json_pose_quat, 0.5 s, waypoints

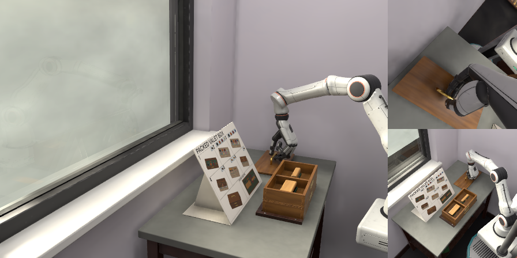R 682 -178 53, 50 10 -86, -84 -19 -51, 11, tips 21 50 177, 34 82 178, 9 81 178, -14 57 94, -30 56 85. Base. Camera -90 1534 703, 58 -77 -27, -80 -60 1
{"arm": {"position": [0.682, -0.178, 0.053], "rotation": [0.202, -0.752, 0.604, -0.167], "gripper": 0.011, "thumb": [0.021, 0.050, 0.177], "index": [0.034, 0.082, 0.178], "middle": [0.009, 0.081, 0.178], "ring": [-0.014, 0.057, 0.094], "little": [-0.030, 0.056, 0.085]}, "base": [0.000, 0.000, 0.000]}

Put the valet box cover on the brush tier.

{"arm": {"position": [0.682, -0.178, 0.054], "gripper": 0.000, "thumb": [0.023, 0.069, 0.170], "index": [0.032, 0.071, 0.175], "middle": [0.008, 0.069, 0.174], "ring": [-0.014, 0.057, 0.090], "little": [-0.029, 0.056, 0.081]}}
